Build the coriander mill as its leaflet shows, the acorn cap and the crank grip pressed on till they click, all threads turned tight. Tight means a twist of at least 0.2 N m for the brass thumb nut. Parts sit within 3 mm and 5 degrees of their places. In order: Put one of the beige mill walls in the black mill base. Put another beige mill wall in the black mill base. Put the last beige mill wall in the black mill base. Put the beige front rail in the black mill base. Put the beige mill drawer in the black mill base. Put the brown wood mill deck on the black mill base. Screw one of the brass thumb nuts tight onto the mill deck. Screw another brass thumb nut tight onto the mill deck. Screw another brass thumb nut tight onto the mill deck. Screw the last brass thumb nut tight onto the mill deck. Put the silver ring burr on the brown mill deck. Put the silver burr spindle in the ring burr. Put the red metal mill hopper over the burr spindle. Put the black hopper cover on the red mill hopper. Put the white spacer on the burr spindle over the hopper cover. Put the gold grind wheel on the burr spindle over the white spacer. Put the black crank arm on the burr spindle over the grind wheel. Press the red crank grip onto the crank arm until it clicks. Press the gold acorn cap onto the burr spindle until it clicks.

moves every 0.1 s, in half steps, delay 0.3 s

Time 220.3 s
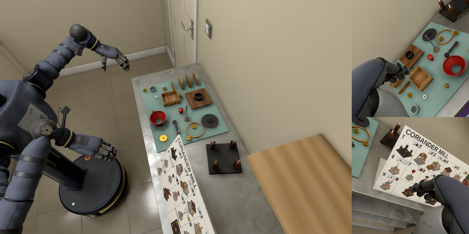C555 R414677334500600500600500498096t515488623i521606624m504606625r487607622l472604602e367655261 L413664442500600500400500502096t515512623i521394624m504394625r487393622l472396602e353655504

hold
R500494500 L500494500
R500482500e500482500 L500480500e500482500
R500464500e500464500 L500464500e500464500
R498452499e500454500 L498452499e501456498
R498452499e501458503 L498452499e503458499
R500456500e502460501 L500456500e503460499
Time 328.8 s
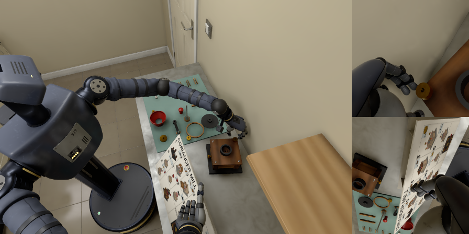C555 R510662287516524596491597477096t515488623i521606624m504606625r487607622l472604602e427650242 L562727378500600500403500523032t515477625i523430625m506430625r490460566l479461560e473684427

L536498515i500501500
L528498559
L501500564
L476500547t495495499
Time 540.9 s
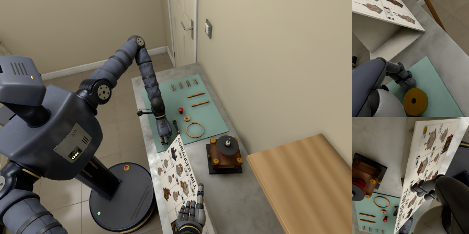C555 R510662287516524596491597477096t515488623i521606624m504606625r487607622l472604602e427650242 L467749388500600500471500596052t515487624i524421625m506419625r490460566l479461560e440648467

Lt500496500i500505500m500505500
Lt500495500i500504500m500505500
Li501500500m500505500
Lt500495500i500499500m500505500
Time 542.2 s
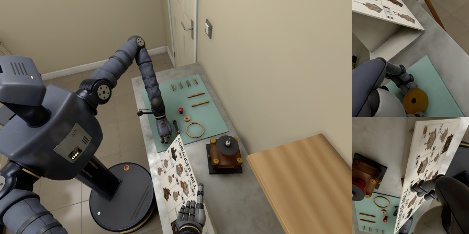C555 R510662287516524596491597477096t515488623i521606624m504606625r487607622l472604602e428650242 L467749389500600500471500596035t515480624i524430625m506429625r490460563l479461557e440648467

L573420471500486500500t502481495i499509497m499509497r500499497l500500498
L588420467500484500500i499509498l500499498
L597424463500484500500r500499498
L598426465500484500500m500509497
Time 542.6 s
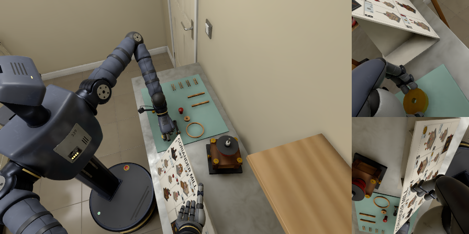C555 R510662287516524596491597477096t515488623i521606624m504606625r487607622l472604602e428650242 L473737386500600500467500594035t515480624i524430625m506429625r490460560l479460554e439643468

L599426463500482500500t501482496i498510498r499499499l500499499
L601428461501482498500
L601430461501482498500e566568447
L601432461501480498500r500499499e570556435
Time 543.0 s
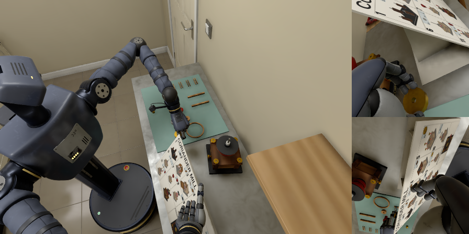C555 R510662287516524596491597477096t515488623i521606624m504606625r487607622l472604602e427650242 L493720379499600500456500590035t515479624i524429625m505429625r490459557l479459552e443652466

L603434461500480497500e574546423
L605440459500482497500e575530416
L607442459501482498500
L605446459501480498500
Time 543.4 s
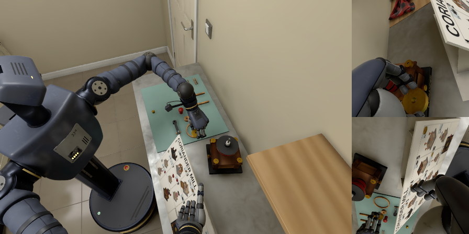C555 R510662287516524596491597477096t515488623i521606624m504606625r487607622l472604602e427650242 L515705370499600500443499583035t515479624i523429625m506429625r490458557l478458551e457668455

L591464464501482498500
L575482472502486497500
L545504484501492496500
L518520496500496497500
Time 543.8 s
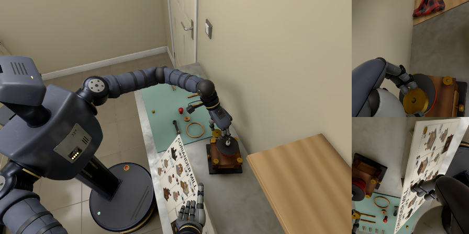C555 R510662287516524596491597477096t515488623i521606624m504606625r487607622l472604602e427650242 L538692361499600500432499574035t515479624i523429625m506429625r490458556l478458551e473671435

L503520502
L500508503
hold
hold
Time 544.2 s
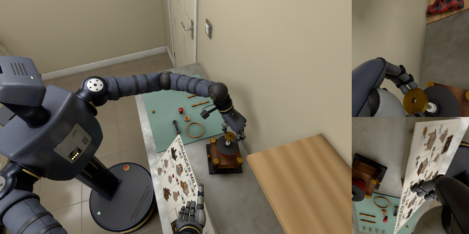C555 R510662286516524596491597477096t515488623i521606624m504606625r487607622l472604602e427650242 L549692357500600500427499569035t515479624i523429625m506429625r490458556l478458551e478671425

Lt500482496r500499499
L500504500496500499500
L499508502493500500500
L499510502494500501500
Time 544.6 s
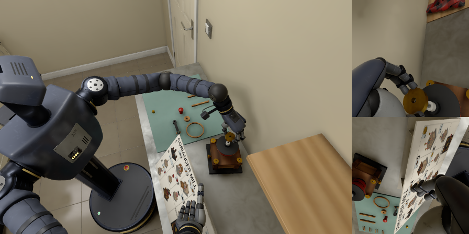C555 R510662287516524596491597477096t515488623i521606624m504606625r487607622l472604602e427650242 L549693357500600500427500569035t515479624i523429625m506429625r490458556l478458551e478672425

L500510500
L500510500
L498510499
L499510502
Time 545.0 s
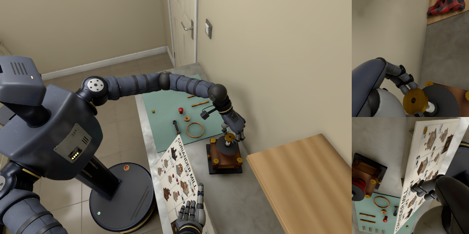C555 R510662287516524596491597477096t515488623i521606624m504606625r487607622l472604602e427650242 L549694357500600497427502569035t514479624i523429625m506429625r490457556l478458551e477673427

hold
L500500500
hold
hold
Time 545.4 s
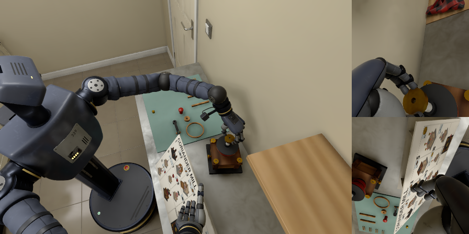C555 R510662287516524596491597477096t515488623i521606624m504606625r487607622l472604602e427650242 L549697357500600497427502569035t514479624i523429625m506429625r490457556l478458551e477674427

L498508499
L498518499
L499524502
L500524500
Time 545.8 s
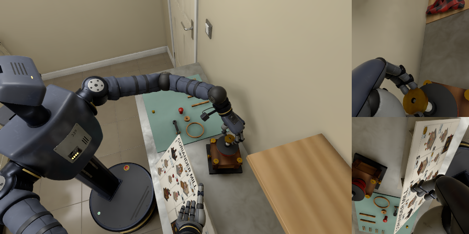C555 R510662287516524596491597477096t515488623i521606624m504606625r487607622l472604602e427650242 L549697357500600497427502569035t514479624i523429625m506429625r490457556l478458551e477674427

L500520500
L498514499
L498506499
hold
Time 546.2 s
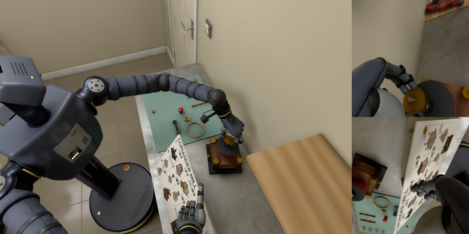C555 R510662287516524596491597477096t515488623i521606624m504606625r487607622l472604602e427650242 L549702357500600497427502569035t514479624i523429625m506429625r490457556l478458551e476676427

hold
L500500500t501491499i500505499m500504499
Lt501500500i500501500m500501500
Lt500501500i500498500m500498500
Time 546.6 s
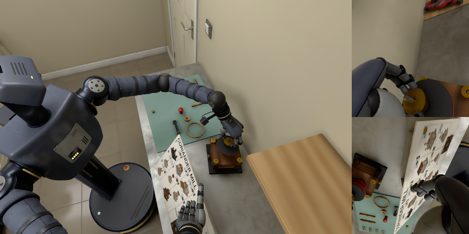C555 R510662287516524596491597477096t515488623i521606624m504606625r487607622l472604602e427650242 L549704357500600497427502569035t514479624i523429625m506429625r490457556l478458551e476677427

Lt500502500i500497500m500497500
Lt500503500i500496500m500496500
Lt500506500i500493500m500493500r500501502l500501501
Lr500503503l500500503
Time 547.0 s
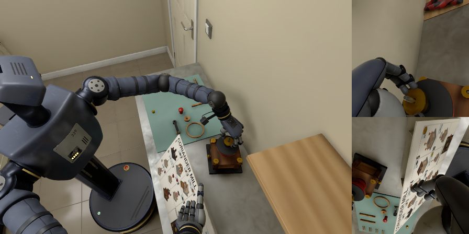C555 R510662287516524596491597477096t515488623i521606624m504606625r487607622l472604602e427650242 L549704357500600497427502569037t514481624i524429625m506429625r490457556l478458551e476677427

Lt501503500r500502506l500501503
Lm501498500r500501504l501503504
Lr500500503l501502505
L499498502r500500502l500500503
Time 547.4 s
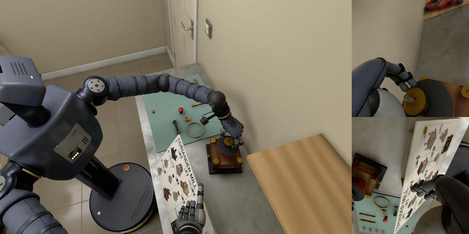C555 R510662287516524596491597477096t515488623i521606624m504606625r487607622l472604602e427650242 L549704357500600497427502569049t514486624i524422625m506422625r490458557l478459552e476677427

Lr500500502l500499503
L500486500r500500502l500500502
L498466499r500500502
L491442505502496501500r500500502
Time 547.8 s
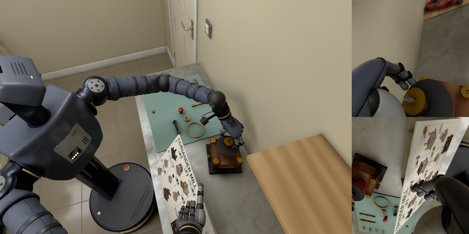C555 R510662287516524596491597477096t515488623i521606624m504606625r487607622l472604602e427650242 L549704357500600497427502569051t515487624i524421625m507420625r490459562l479461557e476677427

L478420519502490501500r500500502
L455424539500480500500
L431454560500470500500e460474578
L417490575502462501500
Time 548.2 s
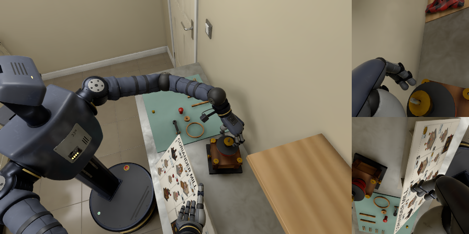C555 R510662287516524596491597477096t515488623i521606624m504606625r487607622l472604602e427650242 L549697358500600497426502568051t515487624i524421625m507420625r490460564l478461559e476674427

L412518578502460501500
L413538577502462501500
L417550572502462501500
L419558569500464503500
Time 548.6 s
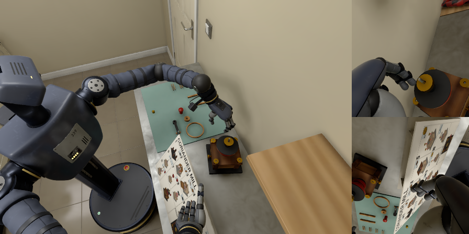C555 R510662287516524596491597477096t515488623i521606624m504606625r487607622l472604602e427649242 L535686369501600498414502551051t515487624i524421625m507420625r490460566l478461559e469668442

L420562567500464503500
L423566567502466501500
L424568565502466501500
L427572562500466503500
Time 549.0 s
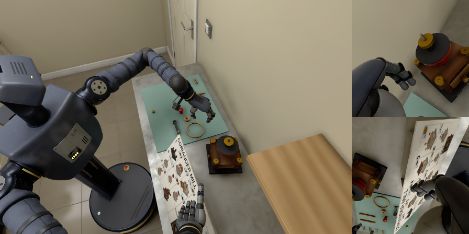C555 R510662287516524596491597477096t515488623i521606624m504606625r487607622l472604602e427650242 L517697386502600499403502524051t515487624i524421625m507420625r490460566l478461559e450659461

L430574562500468503500e463454509
L432578561502468501500e474472508
L435580558502470501500e488486503
L444576550502474501500e504496498
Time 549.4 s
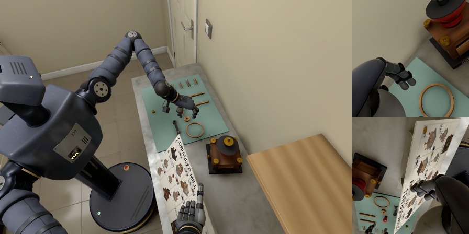C555 R510662287516524596491597477096t515488623i521606624m504606625r487607622l472604602e427650242 L500712400501600500400501498051t515487624i524421625m507420625r490460566l478461559e437641468

L459566537500480500500e507510500
L474552523499488502500e508516499
L487538510502494501500
L495524504502498501500
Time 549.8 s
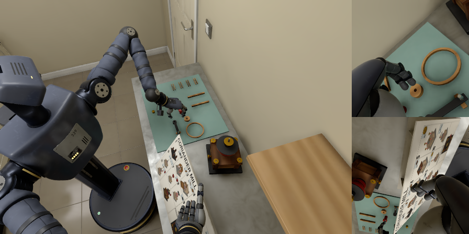C555 R510662287516524596491597477096t515488623i521606624m504606625r487607622l472604602e427650242 L486729413501600500403501476051t515487624i524421625m507420625r490460566l478461559e434637469

L499510502
hold
hold
L498516499t500496500i500504500m500504500
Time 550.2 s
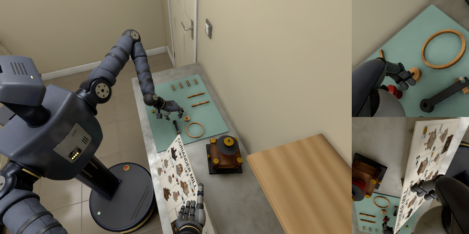C555 R510662287516524596491597477096t515488623i521606624m504606625r487607622l472604602e427650242 L483738416500600500404500471051t515487624i524421625m507420625r490460566l478461559e436640469

L498532499t500495500i500505500m500505500
L500540500500498500500t500495500i500505500
L502538501t500496500i500505500m500505500
L497532500t500496500i500505500m500505500
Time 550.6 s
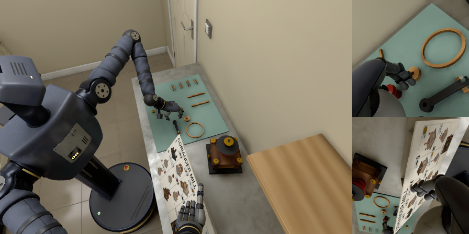C555 R510662287516524596491597477096t515488623i521606624m504606625r487607622l472604602e427650242 L483739416500600500404500471050t515486624i524421625m507420625r490460566l478461559e437642469

L497522500t500496500i500505500m500505500
Lt500496500i500505500m500505500
L500502500t500496500i500505500m500505500
Lt500496500i500505500m500505500
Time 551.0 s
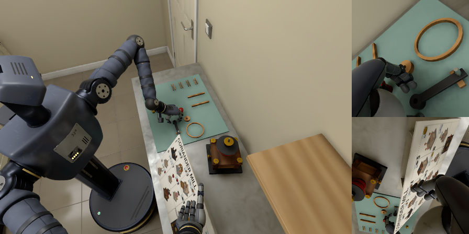C555 R510662287516524596491597477096t515488623i521606624m504606625r487607622l472604602e427650242 L482747416500600500405500470038t515481624i524428625m507427625r490460566l478461559e439648468

Lt500496500i500505500m500505500
Lt500496500i500505500m500505500
Lt500495500i500505500m500505500
Lt500495500i500506500m500505500
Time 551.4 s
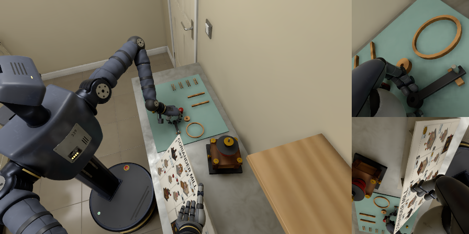C555 R510662287516524596491597477096t515488623i521606624m504606625r487607622l472604602e427650242 L482749416500600500405500470027t515476624i524434625m507433625r490460566l478461559e440649468

Lt500495500i500500499m500505500
Lt500495499i499503499m500502499
Lt501487496i499507497m499505497r500500498l501500498
Lt502479493i498512497m499509495r500500497
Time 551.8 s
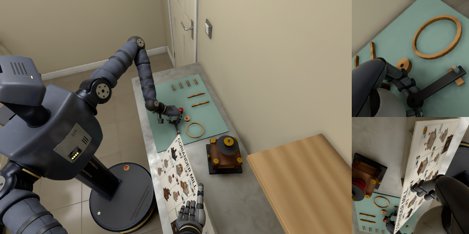C555 R510662287516524596491597477096t515488623i521606624m504606625r487607622l472604602e427650242 L482749416500600500405500470019t515472625i524439626m507439625r490460566l478461559e440649468

Lt502477492i498512496m499510495l501500497
L500496500i498513496m500511495r500500497
L501480498r500500497l501500497
L506462495498502499500
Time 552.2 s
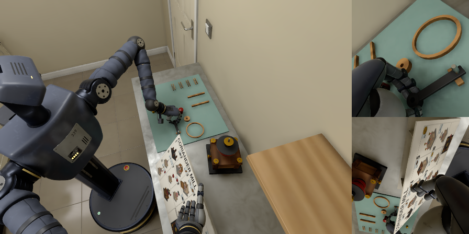C555 R510662287516524596491597477096t515488623i521606624m504606625r487607622l472604602e427650242 L482749416500600500405500470016t515470624i524440626m506439625r490460564l479461558e440649468

L523442480r500500497l500500498
L542428462498504499500t503477492l500500498
L559420447497508500500
L570420438497510500500r500499498l500499498
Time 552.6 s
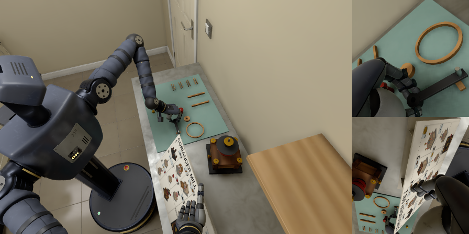C555 R510662287516524596491597477096t515488623i521606624m504606625r487607622l472604602e427650242 L484743415500600500404500471015t515470624i525440626m507440625r490460561l479461555e439646468

L577422433498510499500
L579426430498508499500
L581428431496508499500m499510496r499499498l500499499
L582430429496510499500
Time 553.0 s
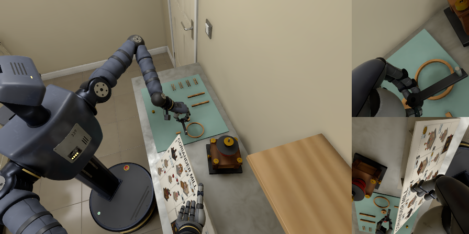C555 R510662287516524596491597477096t515488623i521606624m504606625r487607622l472604602e427650242 L497726403501600498403500476015t515470624i525440626m507440625r491459558l479460553e440647468

L581432428497510498500
L582432427497510498500i497513495r500498499l500499499e574544431
L582434427496510499500e573528425
L585436426497510498500
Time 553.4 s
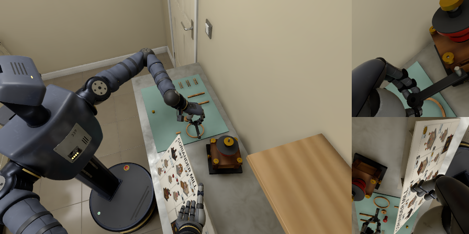C555 R510662287516524596491597477096t515488623i521606624m504606625r487607622l472604602e427650242 L515710388500600496401500483015t515470624i525440626m507440625r490458556l478459551e452662460

L585442426497510498500
L583448425497508498500
L573464435497508498500
L560480448497506498500
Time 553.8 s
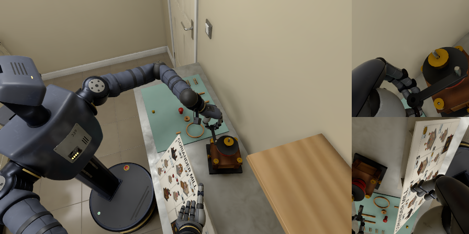C555 R510662287516524596491597477096t515488623i521606624m504606625r487607622l472604602e427650242 L534696371500600493400500491015t515470624i525440626m507440625r490457556l478458551e468670443

L536504470
L514520488500502497500
L504518501t504477492
hold
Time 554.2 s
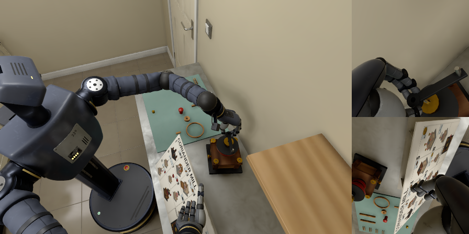C555 R510662286516524596491597477096t515488623i521606624m504606625r487607622l472604602e427650242 L548689358500600491400500496015t515470624i525440626m507440625r490457556l478458551e479670425

hold
hold
L498500499
L499504502498500499500
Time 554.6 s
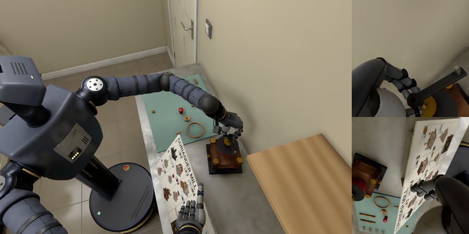C555 R510662287516524596491597477096t515488623i521606624m504606625r487607622l472604602e427650242 L550692358501600492400500497015t516470624i525440626m507440625r490457556l478458551e479671423

L498508503496502499500
L498510503
L499510502
L500510500
